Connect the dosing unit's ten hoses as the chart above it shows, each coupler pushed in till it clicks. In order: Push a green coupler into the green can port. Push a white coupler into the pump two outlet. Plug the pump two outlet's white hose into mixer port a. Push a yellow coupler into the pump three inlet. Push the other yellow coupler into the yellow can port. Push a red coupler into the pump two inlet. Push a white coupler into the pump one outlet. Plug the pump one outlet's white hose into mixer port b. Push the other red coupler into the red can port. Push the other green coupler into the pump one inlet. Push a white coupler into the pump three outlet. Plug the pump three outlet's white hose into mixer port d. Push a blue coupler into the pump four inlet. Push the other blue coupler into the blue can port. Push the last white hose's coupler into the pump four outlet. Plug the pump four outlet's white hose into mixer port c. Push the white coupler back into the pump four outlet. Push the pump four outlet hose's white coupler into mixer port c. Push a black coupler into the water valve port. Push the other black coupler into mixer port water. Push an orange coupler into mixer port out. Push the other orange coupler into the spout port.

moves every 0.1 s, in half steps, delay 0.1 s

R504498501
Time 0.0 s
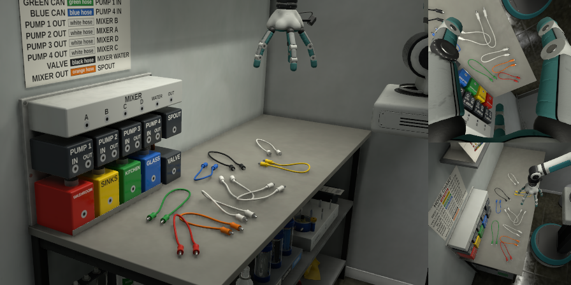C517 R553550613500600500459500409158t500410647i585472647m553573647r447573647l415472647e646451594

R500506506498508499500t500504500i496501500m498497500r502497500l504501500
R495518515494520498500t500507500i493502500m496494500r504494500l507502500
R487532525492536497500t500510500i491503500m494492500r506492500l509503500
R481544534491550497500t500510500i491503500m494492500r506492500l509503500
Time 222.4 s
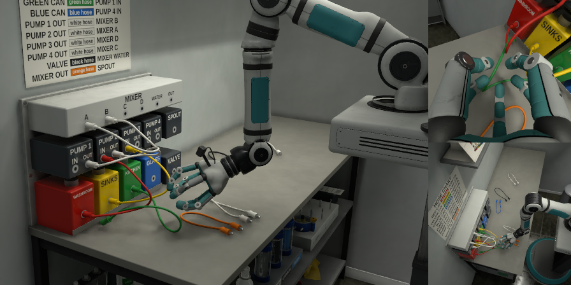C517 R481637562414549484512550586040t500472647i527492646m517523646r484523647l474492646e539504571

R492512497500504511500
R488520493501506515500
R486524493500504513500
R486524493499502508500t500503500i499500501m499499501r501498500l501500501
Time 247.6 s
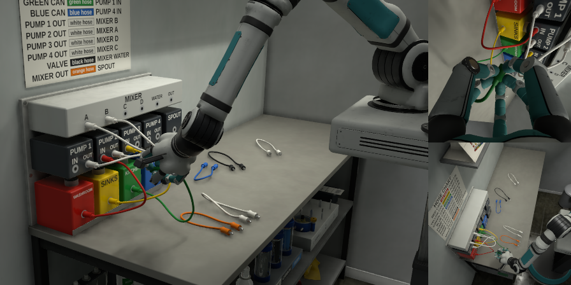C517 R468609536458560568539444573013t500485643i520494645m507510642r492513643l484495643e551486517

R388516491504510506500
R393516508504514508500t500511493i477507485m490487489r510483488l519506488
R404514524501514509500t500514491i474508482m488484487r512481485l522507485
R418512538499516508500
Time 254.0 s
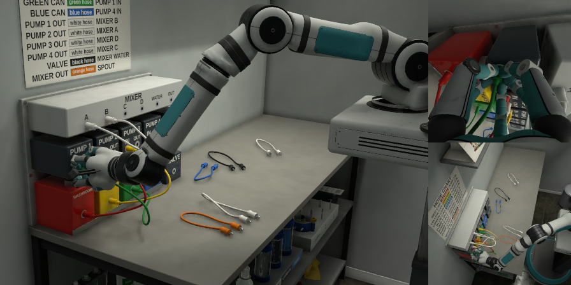C517 R420616552427526563547453575013t500485644i511496641m507510642r493515644l481495645e531521526

Rt500500499i501500500m500500499r500500499l500500499
Rt500496500i504499500m502503500r498502499l497499499
Rt500488502i512497503m507510503r492508501l491497500
Rt500486503i515496504m509512504r489510502l489496501
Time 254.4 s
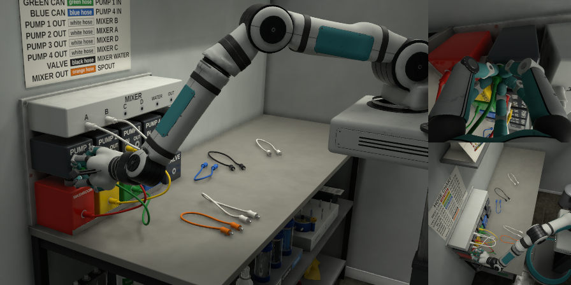C517 R420615551426526563547453575017t500482643i513495641m508511642r492516643l479494645e531521526

Ri513496505m508511504r492507503l493497502
hold
R507492494502496494500t500503501i499500502m499499502r500498502l502500501
R514480480505488487500m498497501r502497501l504501501
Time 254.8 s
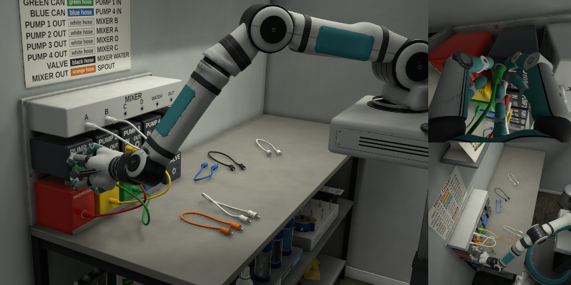C517 R420615551426526562547453575043t500470646i527491646m517523646r483525646l470490646e531521526

R525466460508476479500t500504500r503496500l505501500
R535454445513466471500t500501500m499498499r501498499l502501499
R547462436517458464500t500505498i493503497m496494497r504494497l506502497
R558482436519454460500t500501500i499501500m500499500r501499500l502501500
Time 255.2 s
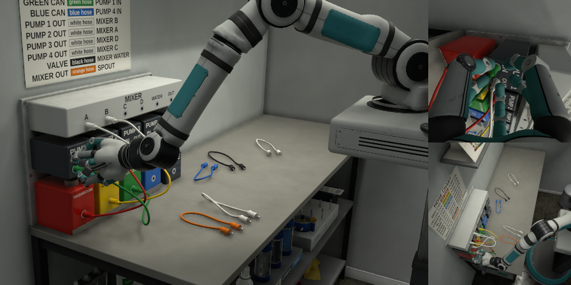C517 R426608541421536549521440577034t500475646i524492647m514520646r485521646l475492646e535507525

R569506444520454458500t500501499i497501499m498498499r501498499l502501499
R579522459520454456500t500499501i503499501m502503501r499501501l500500501
R585530484522454457500t500499501
R587532513524456458500
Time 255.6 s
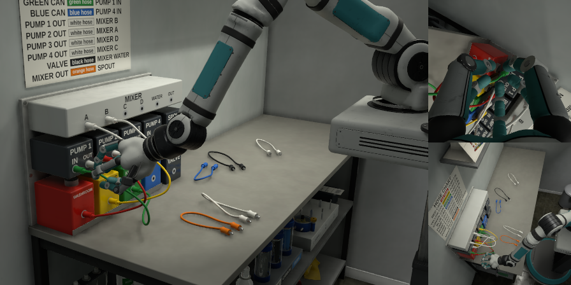C517 R441611529422556528474430566031t500476646i522493646m513518646r486519646l477493646e544492525

R585532531528454459500
R575528534531452462500
R570524536529450466500
R571524539527450467500
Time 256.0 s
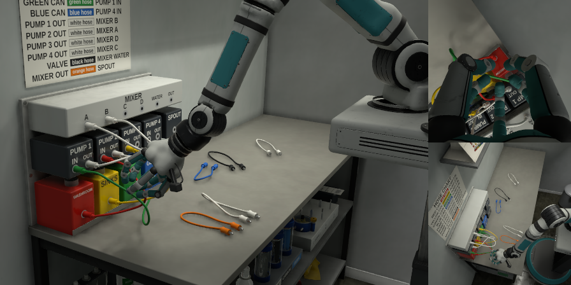C517 R459619534433572516435432534033t500475647i523492646m515520646r486519646l477493646e548484532

R580530542523454466500
R589532547516460463500
R597536550506474462500
R598536553495492462500
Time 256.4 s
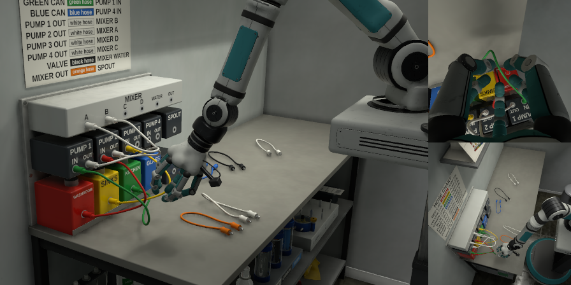C517 R477626543450587508413450500033t500475647i523492646m515520646r486519646l477493646e551479540

R597536550488506464500
R589534547484512467500
R587536547484514469500
R593538555483516466500
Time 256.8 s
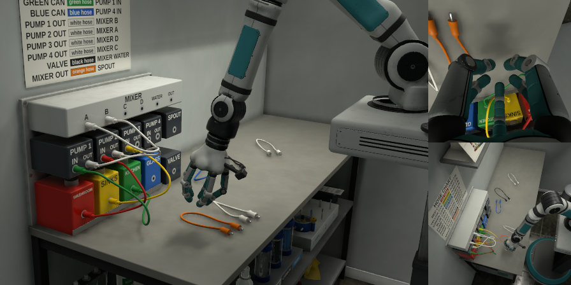C517 R498634553475597500403475506033t500475647i523492646m515520646r486519646l477492646e552478549

R596538563483510466500
R591536572484490469500
R583532577484470473500
R571526579484452479500
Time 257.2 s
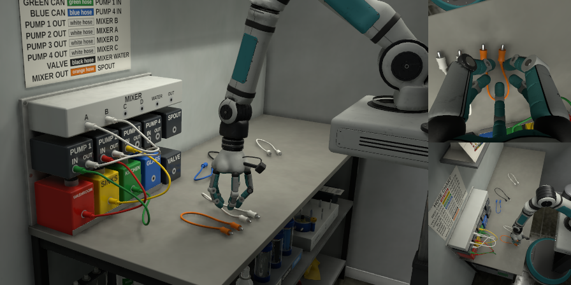C517 R518642567499599487400500506033t500475647i523492646m515520646r486519646l477492646e550483563

R558520579486442486500
R550516574487444489500
R542514564488452491500
R532512552492468493500
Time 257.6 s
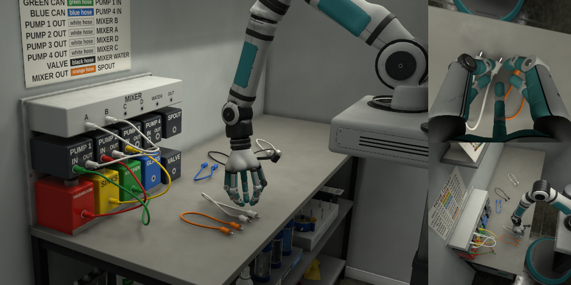C517 R531647583516596479406508466033t500475647i523492646m515520646r486519646l477492646e551489578

R524508539494482493500
R514504520
hold
hold
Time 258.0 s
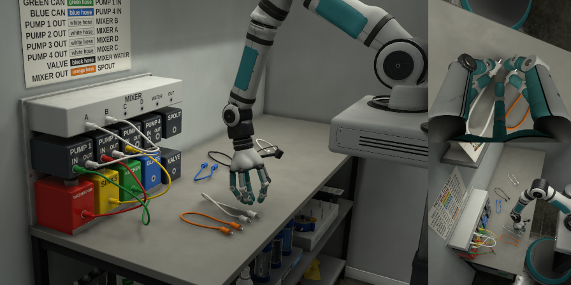C517 R536648589522595477411510455033t500475647i523492646m515520646r486519646l477492646e552493585

hold
hold
hold
R500498500
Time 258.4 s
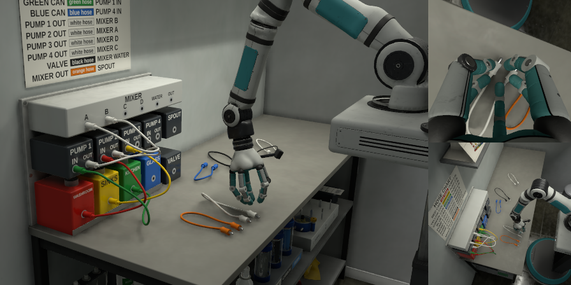C517 R535648589522595477411510455033t500475647i523492646m515520646r486519646l477492646e552493585

hold
hold
R502502501
R501518503
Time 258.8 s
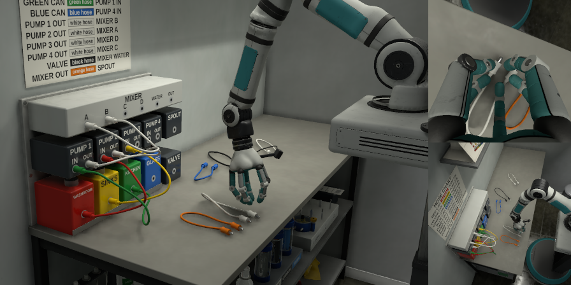C517 R535648589522595477411510455033t500475647i523492646m515520646r486519646l477492646e552493585

R501534503500502500500
R503542503
R503540503
R502534501
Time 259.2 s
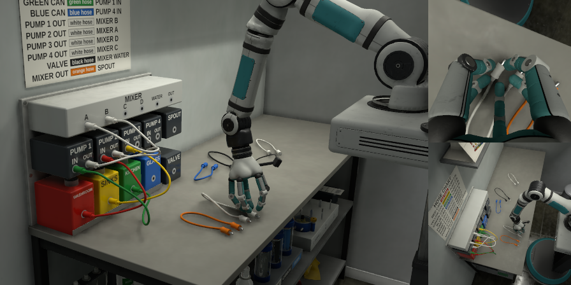C517 R535656590522595477411510456033t500475647i523492646m515520646r486519646l477492646e549499587

R502528501
R503518499
R505514498t500504500i499501500m498498500r499499502l499502502
R506512496500500500500t500505500i499501500m497497501l499502503
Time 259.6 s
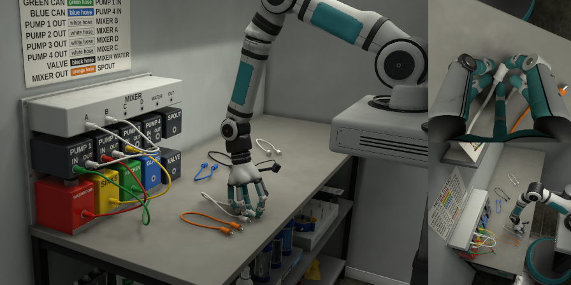C517 R534660590522595477411510456031t500475647i526491647m515520646r489518644l481492644e548503588

Rm497496501r499499503l499502503
Rt500502499i495502498m499498499r497501501l497501501
R508512496t500504497i490504496m497495496r500498499l501503499
hold
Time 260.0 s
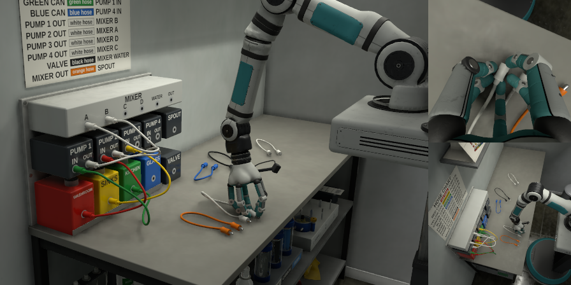C517 R534660590522595477411510456022t500481646i528491647m512516646r491515644l484493644e548503588

R504508499495500496500l500502500
R502506501488500487500i489503496r499498500l500501500
R499504502480500480500t500502499i488504495m498498498r500497499l501502499
R499502504476500478500t500503499i487504495m497497498r500497499l502502499
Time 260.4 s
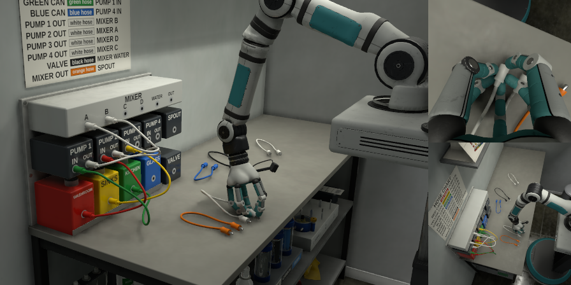C517 R534660590528592471412513455017t500483644i527491647m510513644r492513642l485494642e547506589

R501502504481500482500i486504494m497496498r501496499l503503499
R502502501t500504498i485505493m497496497r501495498l504503498
R503490499t500504498i484505493m497495497r502494498l505504498
R505466498t500505497i491503496m496494496r502494498l505504498
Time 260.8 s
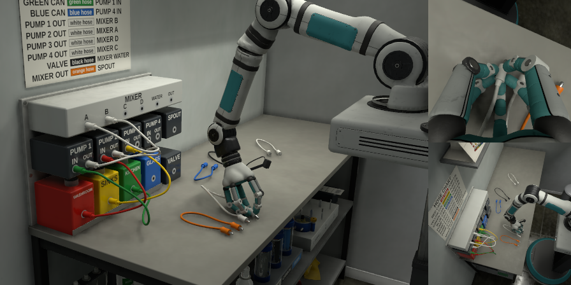C517 R534660591536585462413517454014t500484644i521493645m508512643r493512642l487494642e546513592

R504452499t500506497i491503496m497493496r504493496l507504496
R502454501i490503495m496492495r505492495l508504495
R503468499t500507496i489503494m495491494r505492494l508504494
Rt500508496i487503494m495490494r505491494l509504494
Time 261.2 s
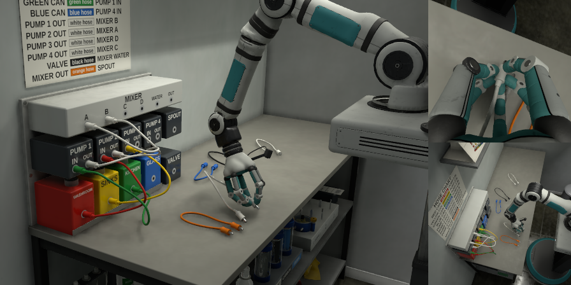C517 R534651591536585462413517454013t500485643i521494645m508512642r493511642l488495642e548506590

R502496501t500508495i487503493m494490494l509505494
Rr505491494
hold
hold
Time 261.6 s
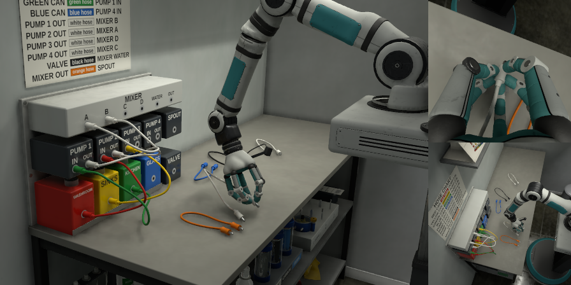C517 R534650591537585462413517454012t500485643i520494645m507512642r493511642l488495641e548505590

hold
hold
hold
hold
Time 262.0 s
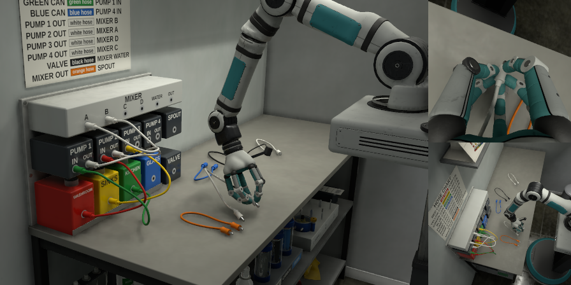C517 R534650591537585462413517454012t500485643i520494645m507512642r493511642l488495641e548505590

hold
hold
hold
hold
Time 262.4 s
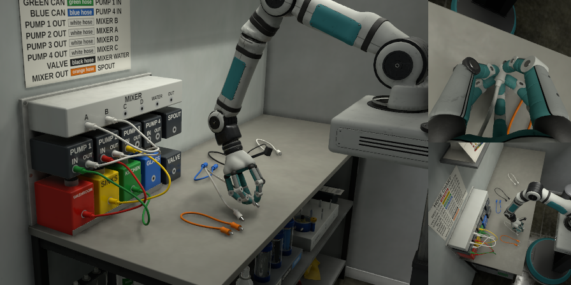C517 R534650591537585462413517454012t500485643i520494645m507512642r493511642l488495642e548505590

hold
hold
R502476501
R503450499502504501500t499511493i483504491m492487491r508487490l513507491
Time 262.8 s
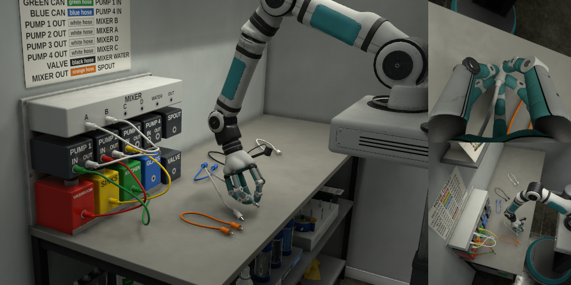C517 R534650591537585462413517454012t500485643i520494645m507512642r493511642l488495642e548505590

R503428497512516502500t499512493i482504490m492486490r509486489l514507490
R502418494525530503500t499512493
R500418494532542505500t499513492i481505488m490485488r510486488l515507489
R501426492535550509500t499515490i477506486m488482486r511483486l518508486
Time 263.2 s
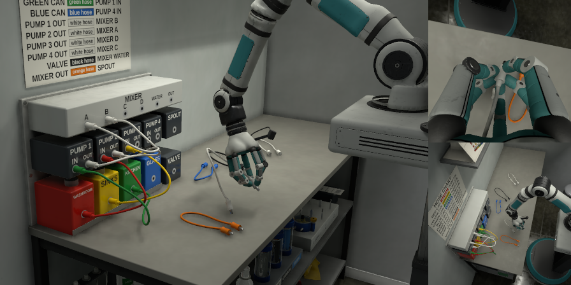C517 R534634590529590468406520471011t500486643i520494645m507512642r494510641l488495641e554490585

R495434492536554513500t499518488i474507483m487480483r513481483l521509484
R486440493532556516500t499519487i473507481m486479481r513480481l522509482
R479452492526558516500t499518487m486479482r513480482
R474464495522560516500t499518487l521509483
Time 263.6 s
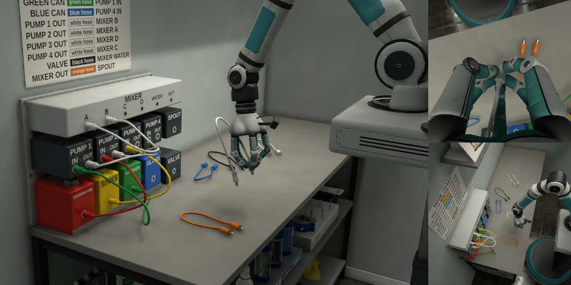C517 R531620589509598485402512517010t500486643i520494645m507511642r494510640l489496641e567472574

R472476496516562514500t499518487
R469482497512564513500t499518487
R465488498510564514500t499518488
R461490496506564519500t499518488
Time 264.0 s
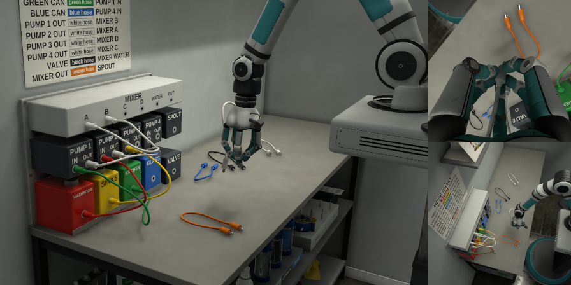C517 R523616588494600496421498561010t500486642i520494645m507511642r494510640l489496640e573466567

R448490498506562525500t499518487
R432490499508554531500t498518487
R415492505512530538500t498518487
R401496515518510543500t498518487
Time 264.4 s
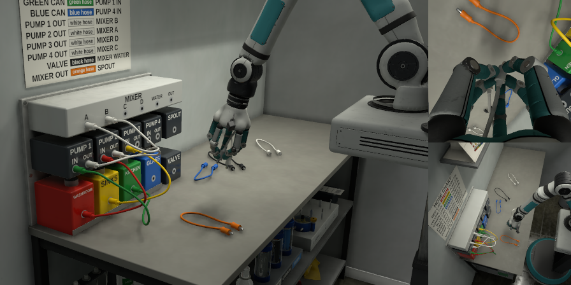C517 R509614588475596508455481587010t500486642i520494645m507511642r494510640l489496640e572465564

R399500527518510543500t498518487
R402504530511520545500t498518487i473507481
R422504527497534544500t498518488r513481483
R445504522484546539500t498518488
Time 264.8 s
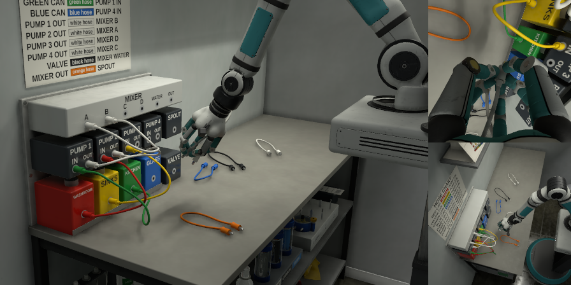C517 R486615594448583523476461589010t500486642i520494645m507511642r494510640l489496640e563471564

R459502519474550535500t498518487
R465504519471550534500t498518487l521508483
R468504518469548533500t498518487
R466504517466546534500t498518487
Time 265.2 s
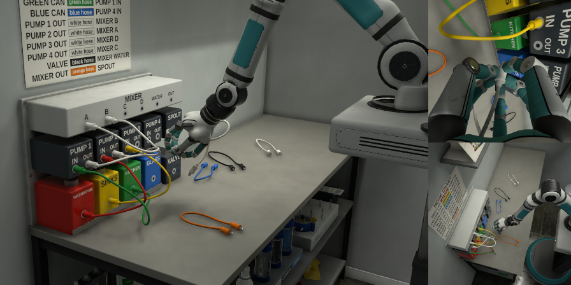C517 R476615599438572529520479596010t500486642i520494645m507511642r494510640l489496640e557477566

R462504518467544537500t498518487
R456504522469542540500t498518487m487479482
R454506521472536541500t498518487
R456506520477530540500t498518487
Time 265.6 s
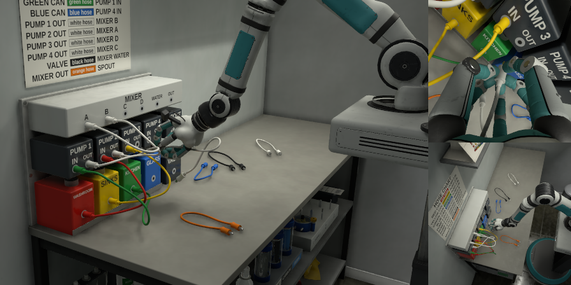C517 R466616603429561535552512585010t500486642i520494645m507511642r495510640l489496640e551484567

R464502517482522532500t498518488
R476500513485516522500t498518488
R489500507493508514500t498518488
Rt498518487
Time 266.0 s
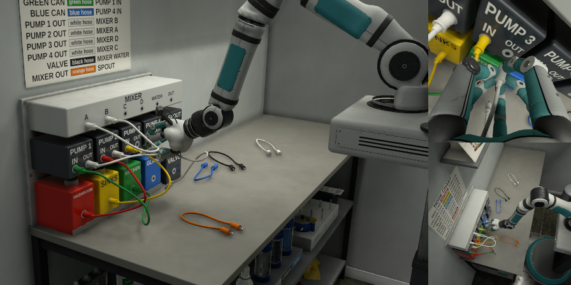C517 R458617607423550539559535573010t500486642i520494645m507511642r495510640l489496640e545492569

R502498501500500500500t498514491i479505486m490484488r509485488l516506488
Rt498512493i482504490m492487491r507488491l513505491
Rt498512493
Rt498512493
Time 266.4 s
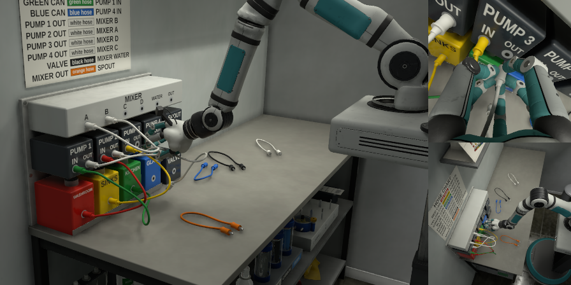C517 R458617607422549539559535572010t500486643i520494645m507511642r494510641l489496641e545493569

Rt498512492r508488491
Rt498513492
R506496500t498513492
Rt498512493
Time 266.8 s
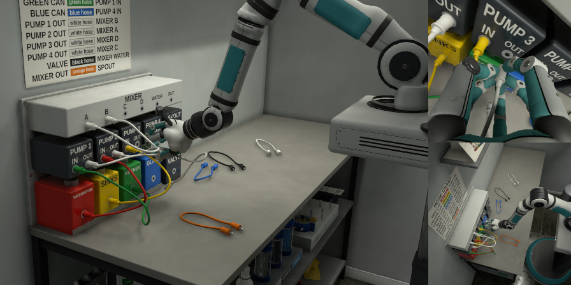C517 R458617607422549539559535573011t500486643i520494645m508511642r494510641l489495641e545493569

Rt498512493
Rt498513492
Rt498513492
R502498501t498513492
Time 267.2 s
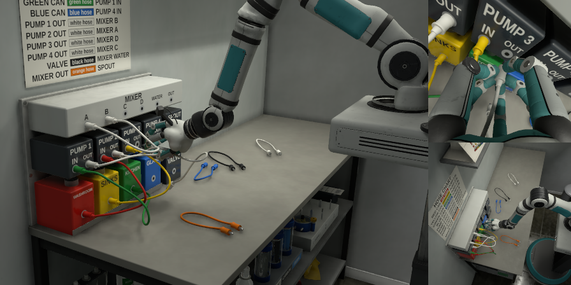C517 R458617607422549539559535573011t500486643i520494645m508511642r494510641l489495641e545492569

Rt498513492
Rt498513492
R502498501t498513492
R499498502501500503500t498513492
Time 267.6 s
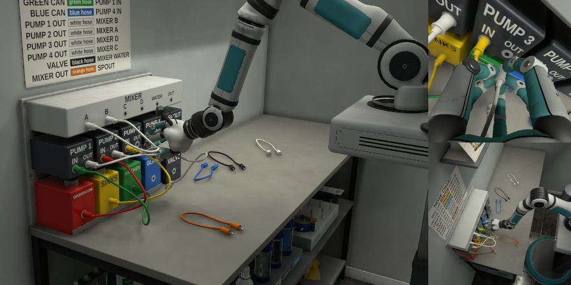C517 R458617607422549539559535573011t500486643i520494645m508511642r494510641l489495641e545492569

R499500504503500503500t498513492
R497500503503500503500t498513492
R497498503502500505500t498513492
R497498503t498513492m493487491
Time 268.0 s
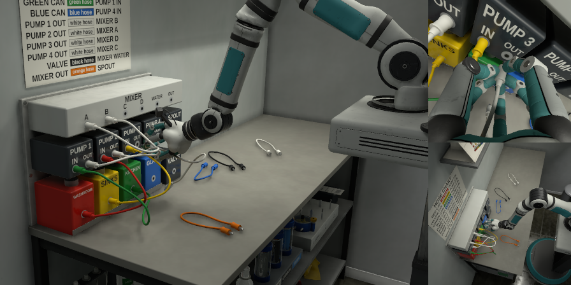C517 R457617607421547540558535573011t500486643i520494645m508511642r494510641l489495641e544494569

R499500504501500503500t498513492
R499500504503500503500t500512493i478507485m490486489r508487491
R497500503502500505500
R497498503502500505500
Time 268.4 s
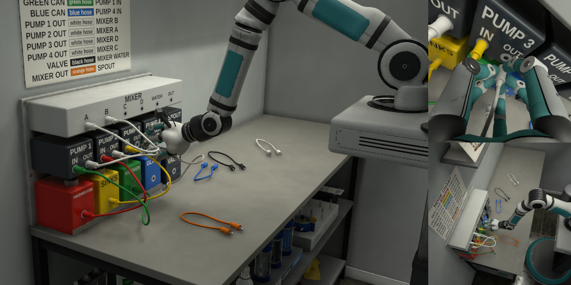C517 R456618608420544541558535574011t500486643i520494645m507512642r494510641l489495641e543495569

R496498505
R493498506
R493498506
R496498505
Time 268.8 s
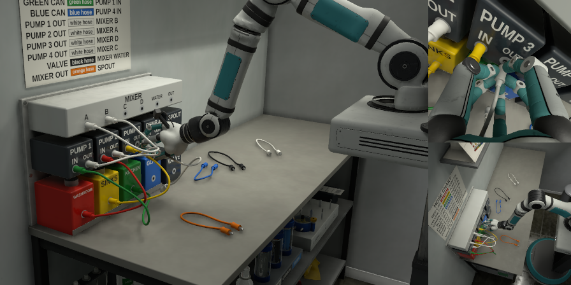C517 R454618609419542541557536574011t500486643i520494645m507512642r494510641l489495641e542497570

R496498505
R493498506t500515491i475507483m489483487r511485487l517506488
R491498507500502500500t500517489i472508480m488480484r513482484l520507485
R491498507t500519487i470509477m486478481r514480481l523508482
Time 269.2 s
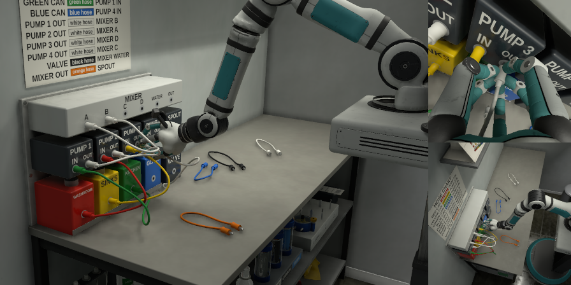C517 R453618609419542541557536574010t500486643i519495644m506512641r493510641l489496641e542498570

R491498507
R492498510t500519488
R490498511
R488496510
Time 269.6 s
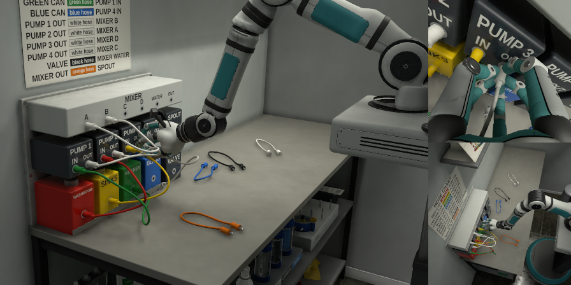C517 R452617610420542542557535574009t500486642i519495644m506512641r493509641l489496641e542498570

R485496512
R483496513
R484496513
hold
